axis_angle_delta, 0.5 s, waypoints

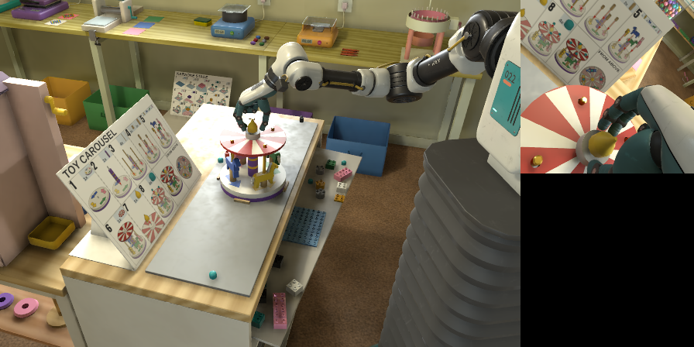R 468 -478 1006, -1 0 -100, 97 -26 0, 36, tips 16 21 124, 23 72 126, 6 72 125, -10 41 66, -21 39 60. Base. Camera 601 655 1652, -11 -81 -58, -99 13 0

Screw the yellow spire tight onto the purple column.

position: 0.1 0.0 0.1; rotation: 0.01 0.00 1.00 48.5; gripper: 3.6; thumb: 0.0 0.0 0.0; index: 0.1 0.1 0.0; middle: 0.0 0.0 0.0; ring: 0.0 0.0 -0.1; little: 0.0 0.0 0.0
base: 0.0 0.0 0.0
